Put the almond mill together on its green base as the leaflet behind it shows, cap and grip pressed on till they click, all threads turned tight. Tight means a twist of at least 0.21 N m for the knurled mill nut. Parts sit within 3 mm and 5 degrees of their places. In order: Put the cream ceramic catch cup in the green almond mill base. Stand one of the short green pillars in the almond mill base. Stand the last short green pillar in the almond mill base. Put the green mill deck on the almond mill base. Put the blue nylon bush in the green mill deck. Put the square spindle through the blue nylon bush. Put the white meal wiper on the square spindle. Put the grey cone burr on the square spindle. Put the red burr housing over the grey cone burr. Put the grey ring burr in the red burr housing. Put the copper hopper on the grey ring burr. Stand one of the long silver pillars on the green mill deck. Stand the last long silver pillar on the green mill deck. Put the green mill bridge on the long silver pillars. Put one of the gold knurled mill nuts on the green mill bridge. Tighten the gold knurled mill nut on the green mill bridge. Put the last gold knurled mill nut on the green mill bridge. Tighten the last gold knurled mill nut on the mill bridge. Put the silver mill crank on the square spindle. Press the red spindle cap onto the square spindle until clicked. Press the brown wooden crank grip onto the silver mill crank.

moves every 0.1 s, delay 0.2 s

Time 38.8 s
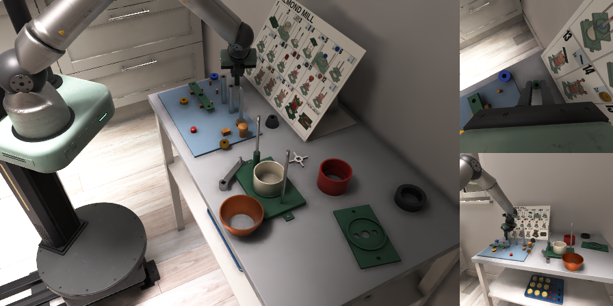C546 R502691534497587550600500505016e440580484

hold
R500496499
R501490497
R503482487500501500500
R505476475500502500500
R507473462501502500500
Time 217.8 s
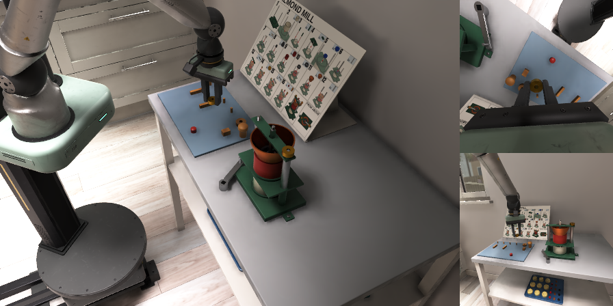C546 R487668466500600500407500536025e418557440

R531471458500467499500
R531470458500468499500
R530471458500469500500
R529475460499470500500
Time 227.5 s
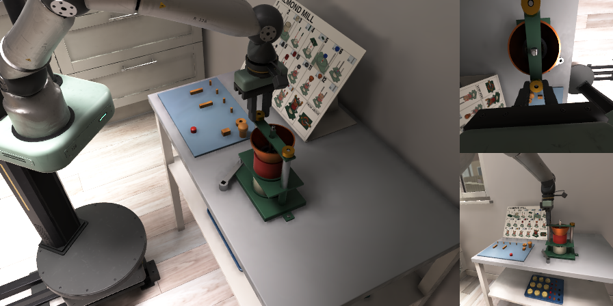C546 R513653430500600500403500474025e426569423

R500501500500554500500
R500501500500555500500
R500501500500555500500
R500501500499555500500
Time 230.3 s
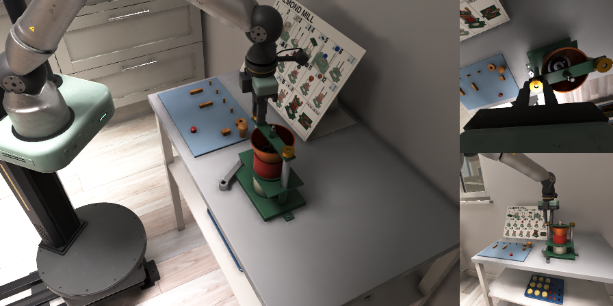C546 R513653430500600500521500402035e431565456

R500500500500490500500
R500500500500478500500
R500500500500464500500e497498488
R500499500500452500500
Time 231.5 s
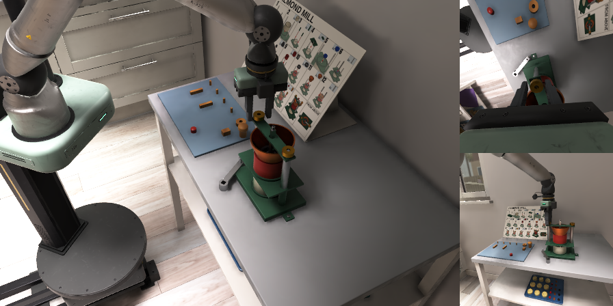C546 R513653430500600499591500542035e429564444

R500500500500446500500
R500500500500445500500
R500500499500445500500
R500500500500446500500
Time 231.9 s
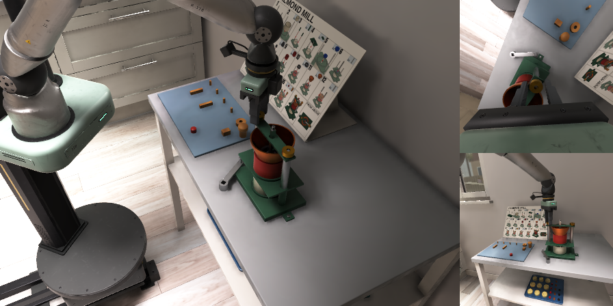C546 R513653430500600500528500596035e428564438

R500500500500446500500
R500500500500445500500e498504483
R500500500500445500500
R500500500500445500500
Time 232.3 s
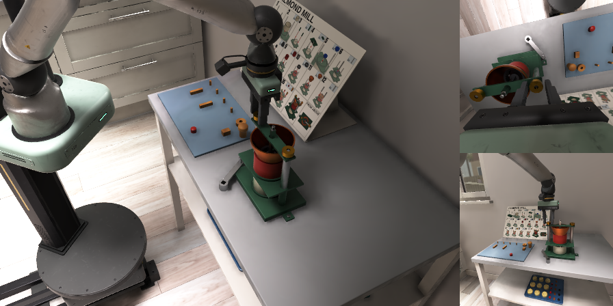C546 R513653430500600500447500585035e427566432

R500500501500446500500
R500500500500446500500
R500500500500445500500
R500500500500445500500
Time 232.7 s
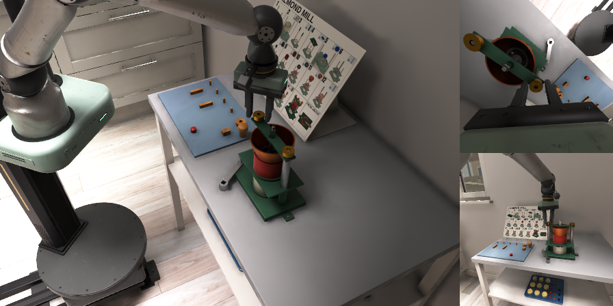C546 R513653430500600500401500517035e426568426

R500500500500446500500
R500501500500447501500
R500500500500455500500
R500500500500466500465
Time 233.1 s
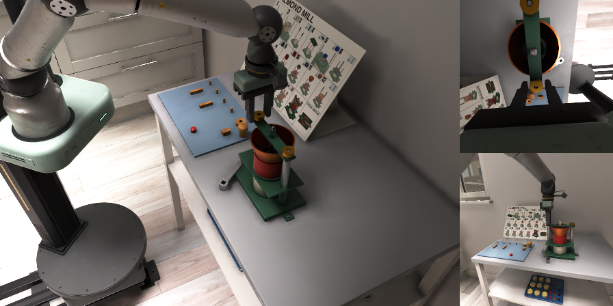C546 R513653430500600500422500438035e426571420

R500500500500481500500
hold
hold
hold
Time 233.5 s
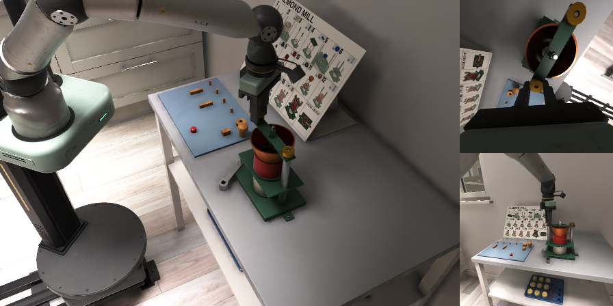C546 R513653430500600500446500416025e426572417

R501500500500509500500
R501500500500522500500
R501501500500536500500e500497506
R500501500500548500500
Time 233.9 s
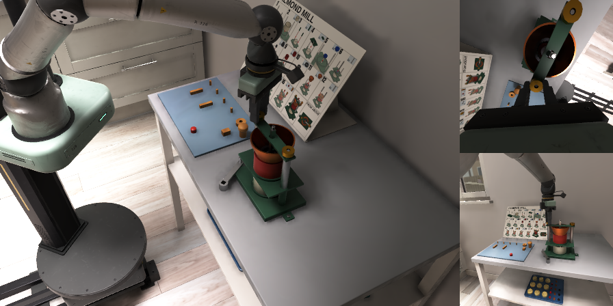C546 R513653430500600500433500426025e426571418

R500501499500554500500
R500501499500555500500
R500501499500555500500
R500501499499555500500
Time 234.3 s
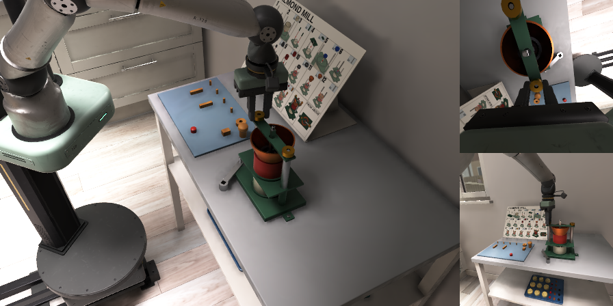C546 R513653430500600500400500495025e427569424

R500501499499555500500
R500501499500554500500
R499501499500555500500
R499501500499555500500
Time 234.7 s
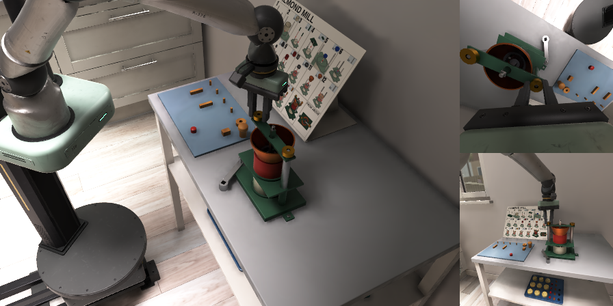C546 R513653430500600500430500571025e427566430

R499501500499555500500
R499501500500555500500
R499501500500554501500
R499501500500554501500
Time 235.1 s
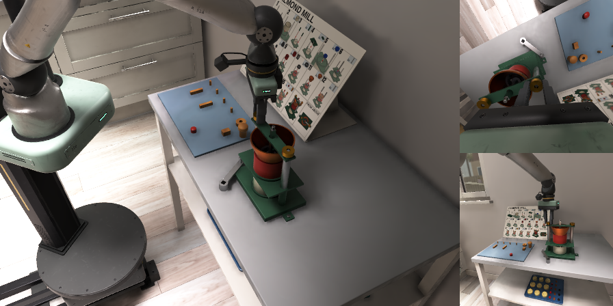C546 R513653430501600500507500600025e428565437

R499501500500555500500e501499510
R499501501500555500500
R499501501500555500500
R499501501500554500500
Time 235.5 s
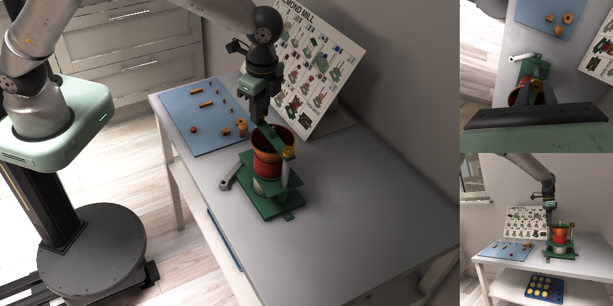C546 R513653430500600500579500561025e428564442

R499501501500554500500
R500501501500555500500
R500501501500555500500
R500501501500555500500
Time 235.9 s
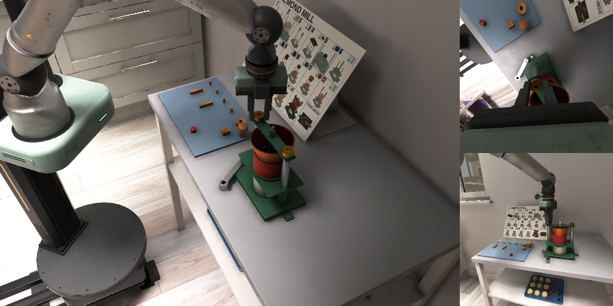C546 R513653430500600500598500481025e429564448

R500501501500554500500
R500501501500553500500
R500501501500545500500
R500501501500534500500
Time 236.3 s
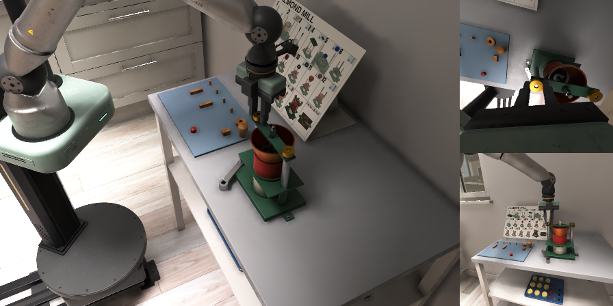C546 R513653430500600500552500414025e430565454

R501501500500519500500
hold
R501501500500501500500
hold
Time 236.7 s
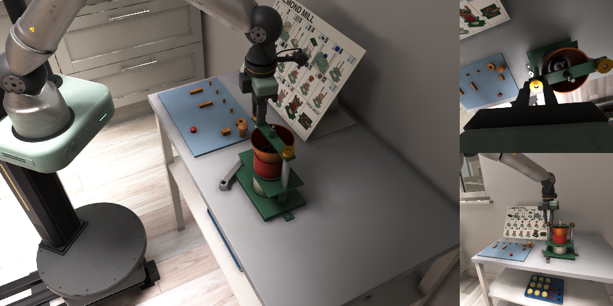C546 R513653430500600500521500402025e431565456

R501501500500500500510
hold
R500500500500498500500
R500499500500490500500
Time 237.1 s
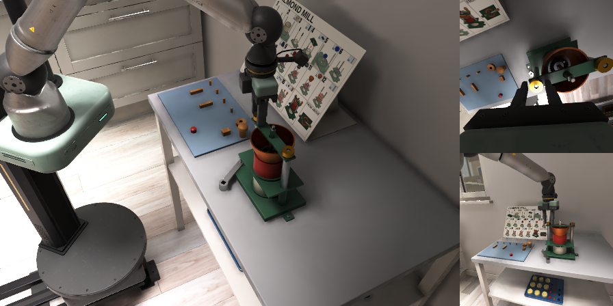C546 R513654430500600500520500402035e431565456

R500500500500479500500
R500500500500464500500
R500500500500452500500
R500500500500447500500
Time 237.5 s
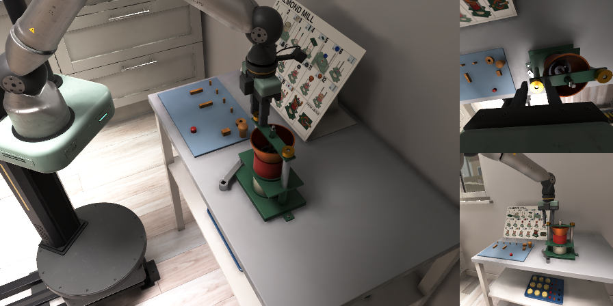C546 R513653430500600500551500414035e431565454

R500500500500445500500
R500500499500445500500e497499483
R500500500500445501500
R500500500500446501500
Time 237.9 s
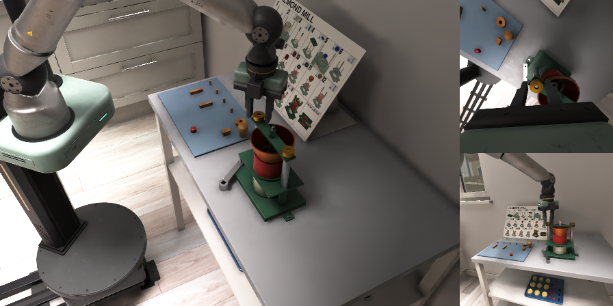C546 R513653430500600500598500480035e429564448

R500500501500446500500
R500500499501445500500
R499500499501445500500
R500500500500445500500
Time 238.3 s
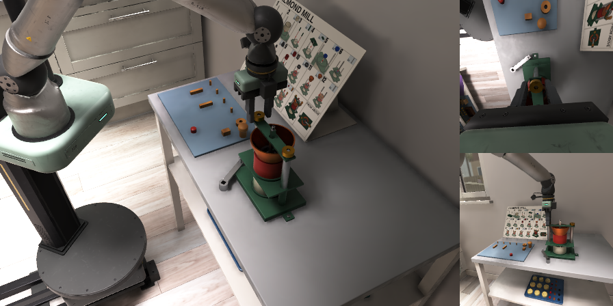C546 R513653430500600500580500560035e428564442

R500500501500446500500
R500500500500446500500
R500500499500445500500
R500500500500445500500
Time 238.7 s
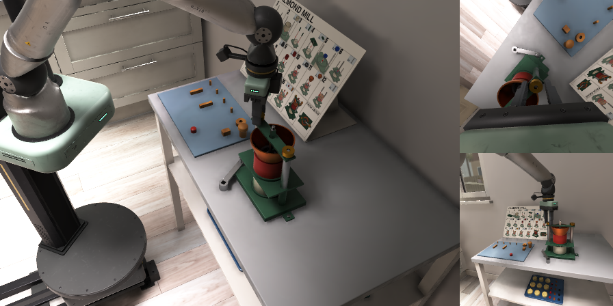C546 R513653430500600500508500600035e428565436

R500500500500446500500
R500500500500446500500
R500501500500445500500
R500500500500445500500e499506483
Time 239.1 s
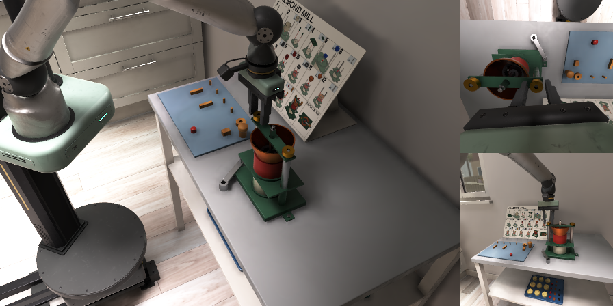C546 R513653430500600500431500572035e427566431

R500500500500445500500
R500500500500446500500
R500500501500446500500
R500500500500445500500
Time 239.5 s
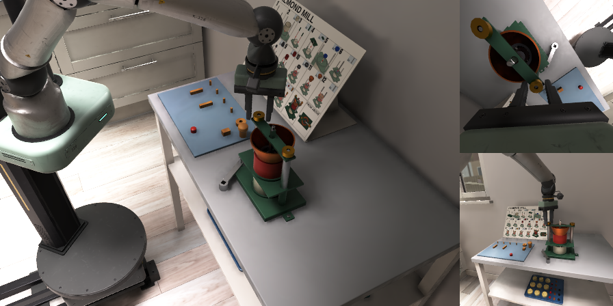C546 R513653430500600500400500496035e426569424

R500501499500446500500
R500500500500455500500
R500500501500467500465
R500500500500481500500
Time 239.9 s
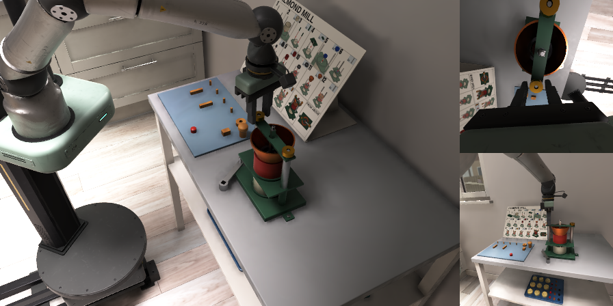C546 R513653430500600500432500426035e426572418

hold
hold
hold
R500500500500510500500
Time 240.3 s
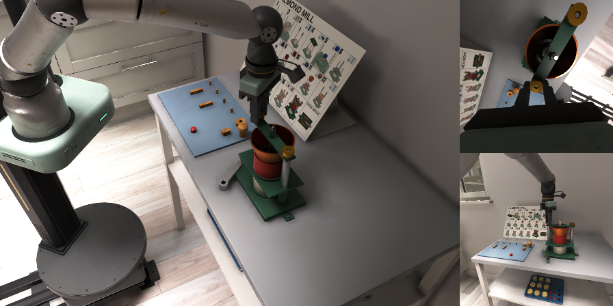C546 R513653430500600500446500416025e426572417

R500500500500522500500
R500500500500535500500
R500500500500548500500
R500500500500554500500
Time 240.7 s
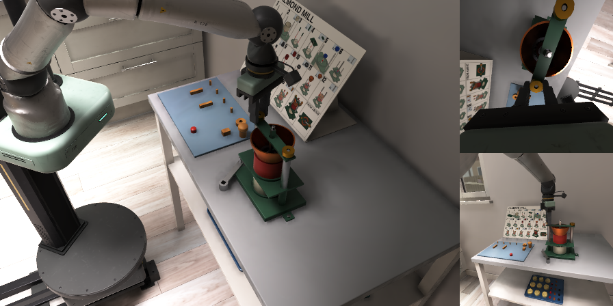C546 R513653430500600500422500437025e426571420

R500500500500554500500e501494511
R500500500500554500500
R500500500500555500500
R500500500500555500500
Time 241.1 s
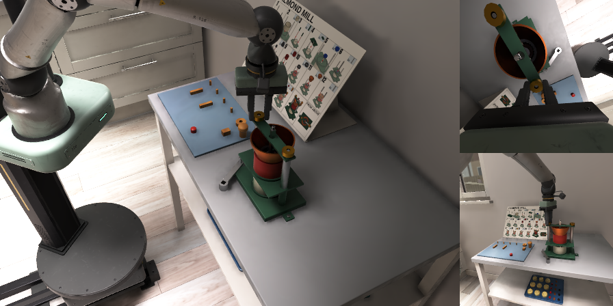C546 R513653430500600500401500516025e427568425

R500500500500555500500
R500500500500555500500
R500500500499554500500
R500500500499554500500
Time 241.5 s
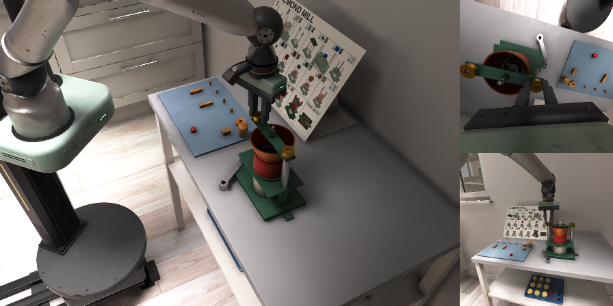C546 R513653430500600500447500585025e427566432

R500500500500555500500
R500500500500555500500
R500500500500555500500
R500500500500555500500
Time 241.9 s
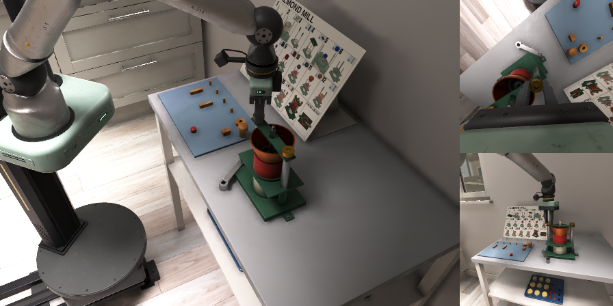C546 R513653430500600500528500596025e428564438

R500500500500555500500
R500500500500554500500
R500501500500554500500e502500509
R500501500500555500500
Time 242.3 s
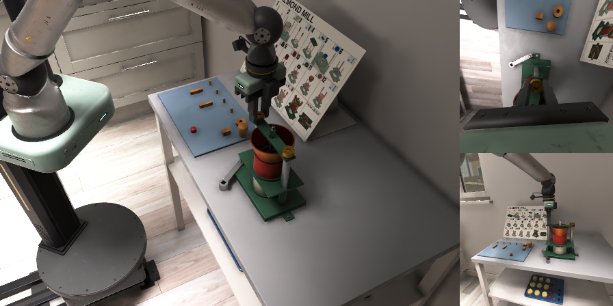C546 R513653430500600500590500543025e429564444

R500501500500555500500
R500501500500555500500
R500501500500555500500
R500501500500554500500
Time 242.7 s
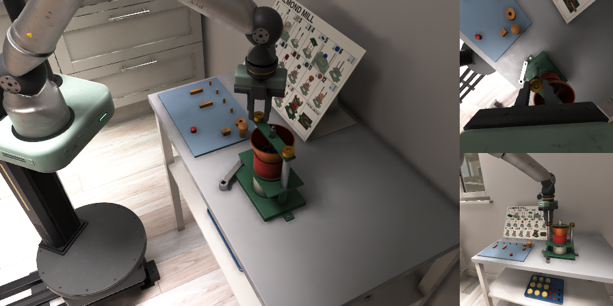C546 R513653430500600500592500461025e430564449

R500501500500554500500
R500500500500545500500
R500500500500533500500
R500500500500519500500
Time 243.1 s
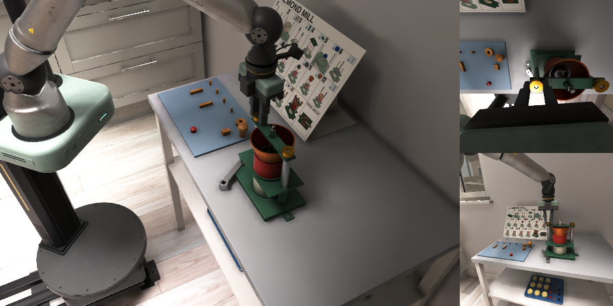C546 R513654430500600500538500407025e431565455

R500500500500507500500
hold
hold
R500500500500500500510
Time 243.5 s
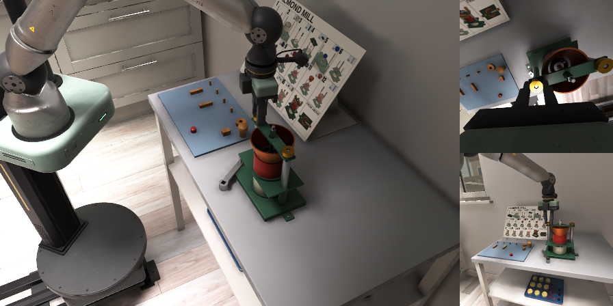C546 R513654430500600500521500402025e431565456

hold
hold
hold
R500500500500495500500
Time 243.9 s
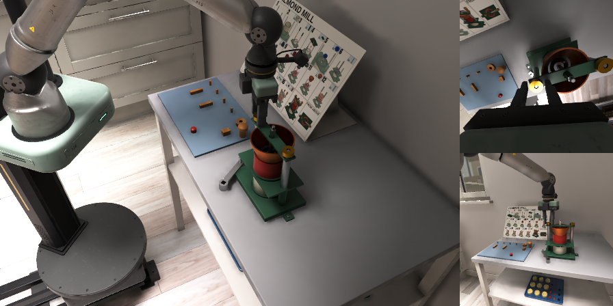C546 R513654430500600500521500402035e431565456

R500500500500484500500
R500500500500472500500
R500500500500458500500
R500500500500449500500
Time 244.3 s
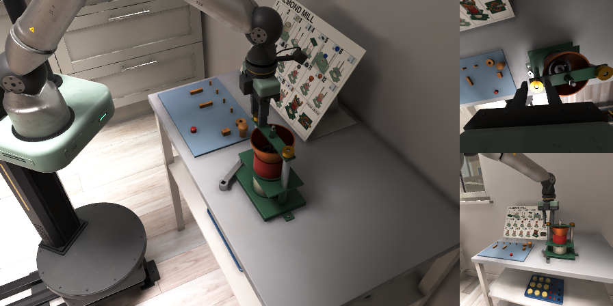C546 R513654430500600500543500410035e431565454

R500500500500446500500
R500500500500445500500
R500500500500445501500
R500500500500445501500
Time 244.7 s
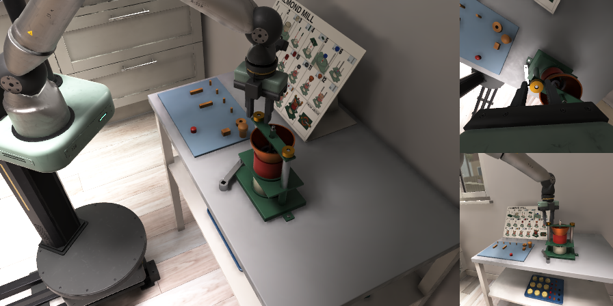C546 R513654430500600500595500470035e430564449

R500501500500445500500
R500500499500446500500
R500500500500446500500e497501483
R500500500501445500500
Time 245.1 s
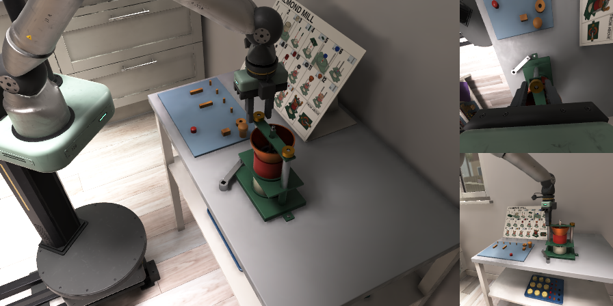C546 R513654430500600499586500551035e429564444

R500500499501445500500
R500500500500446500500
R500500500500446500500
R500500500500445500500
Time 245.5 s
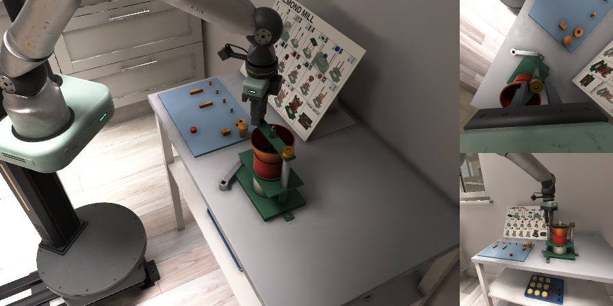C546 R513654430500600500518500598035e428565436

R500500500500445500500
R500500501500446500500
R500500500500446500500
R500500500500445500500
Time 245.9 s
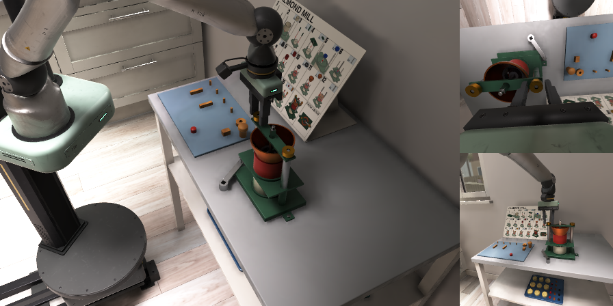C546 R513654430500600500439500579035e427566431

R500500500500445500500
R500501500500446500500
R500500500500446500500
R500500500500445500500
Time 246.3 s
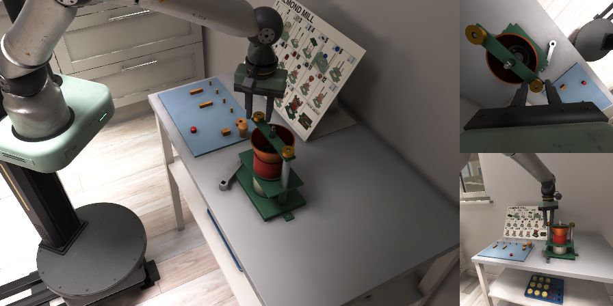C546 R513654430500600500400500507035e427568425

R500500500500445500500e499509483
R500500500500450500500
R500500499500461500500
R500500500500473500465
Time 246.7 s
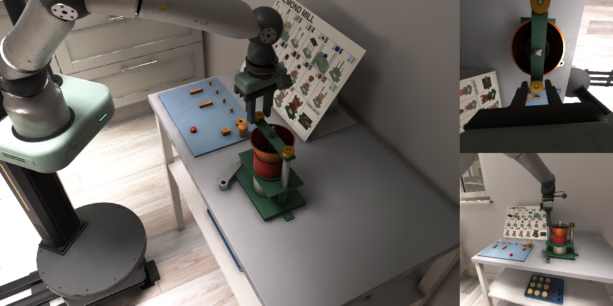C546 R513654430500600500427500432035e426572418

R500500500500487500500
hold
hold
R500500500500505500500
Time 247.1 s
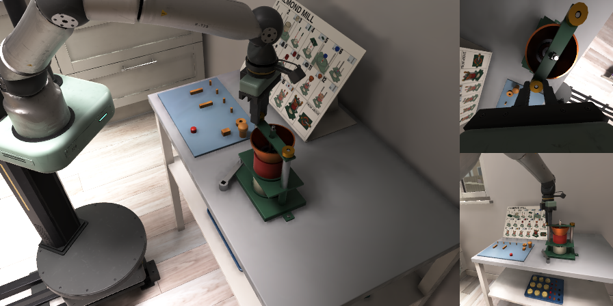C546 R513654430500600500446500416025e426573416

R500500500500515500500
R500500500500528500500
R500500500500541500500
R500501500500549500500
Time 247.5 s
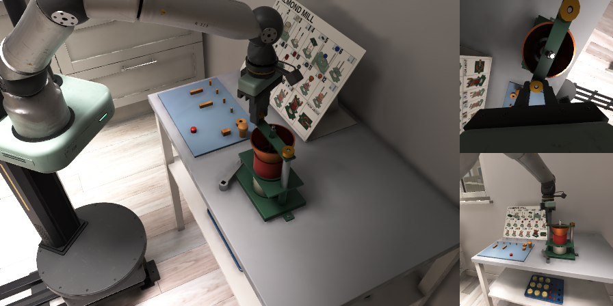C546 R513654430500600500428500430025e426572418

R500501500500552500500
R500501500500553500500
R500501500499553500500
R500501500499552500500
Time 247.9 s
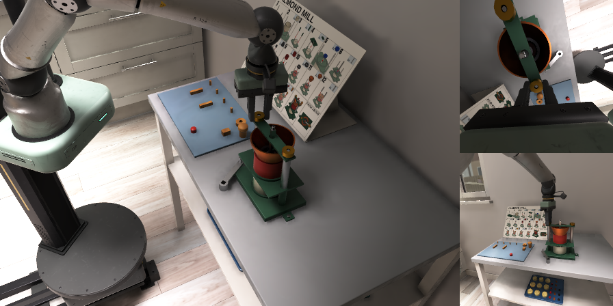C546 R513654430500600500400500502025e427569425

R500501500500552500500
R500501500500553500500
R500501500499553500500e501496511
R500501500499552500500
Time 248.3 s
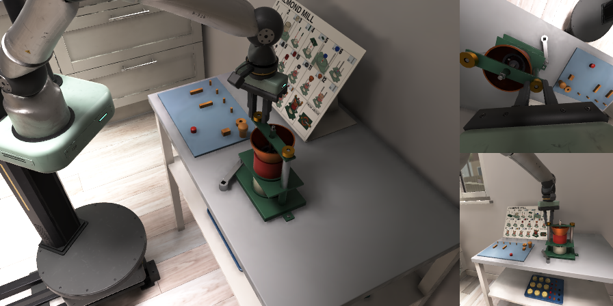C546 R513654430500600500433500574025e427566431

R500501500500552500500
R500501500500553500500
R500501500499553500500
R500501500499553500500
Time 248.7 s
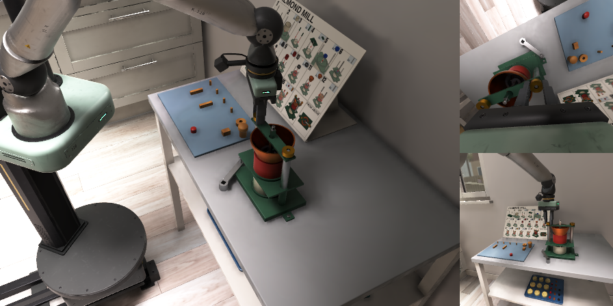C546 R513654430500600500507500600025e428565436

R500501500500552500500
R500501500500550500500
R500501500500545500500
R500501500500539500500
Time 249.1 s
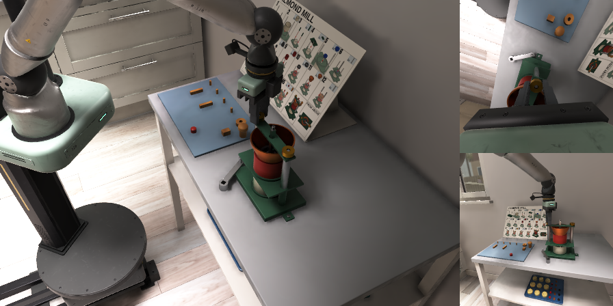C546 R513654430500600500577500564025e429564442

R500501500500534500500
R500501500500530500500
R500501500500527500500
R500501500500525500500
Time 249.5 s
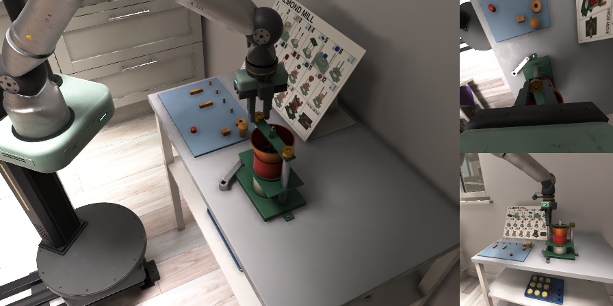C546 R513654430500600500599500516025e429564446

R500501500500523500500
R500501500500521500500
R500500500500518500500
R500500500500513500500
